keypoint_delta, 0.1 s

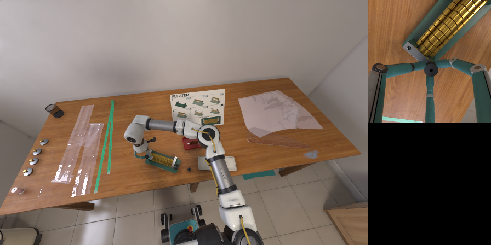R -246 868 341, -1 100 0, -10 0 -100, 19, tips 0 -13 198, 16 9 199, -13 9 199. Camera 1764, 0 82 58, 100 0 0

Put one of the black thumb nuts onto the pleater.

R503501500524500495475500507t501523491i464481482m533483484
